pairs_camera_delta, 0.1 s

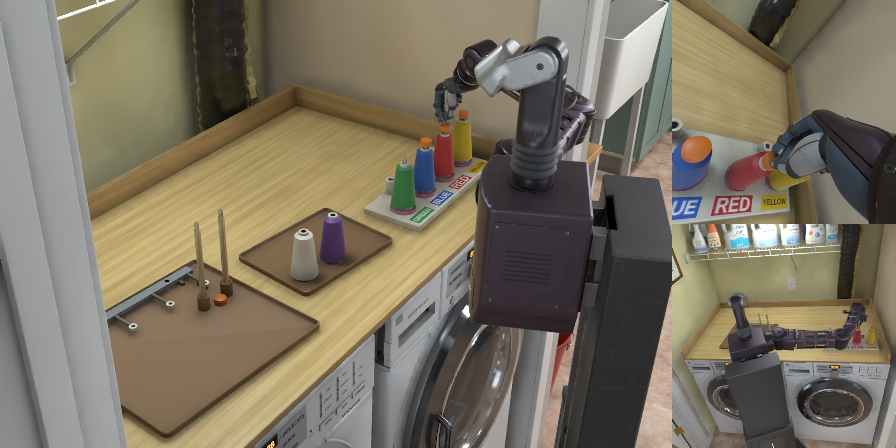R 249 -240 2100, 0 85 52, -48 -45 75, 4, tips 13 31 105, 20 48 105, 5 48 105, -8 33 55, -18 32 49. Base. Camera 1054, 0 -85 -52

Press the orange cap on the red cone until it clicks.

position x=+0 y=+0 z=+1 grip=+1 thumb thumb_x=+0 thumb_y=+0 thumb_z=+0 index index_x=+0 index_y=+0 index_z=+0 middle middle_x=+0 middle_y=+0 middle_z=+0 ring ring_x=+0 ring_y=+0 ring_z=+1 little little_x=+0 little_y=+0 little_z=+1 | base forward=+0 left=+0 turn_left=+0.0
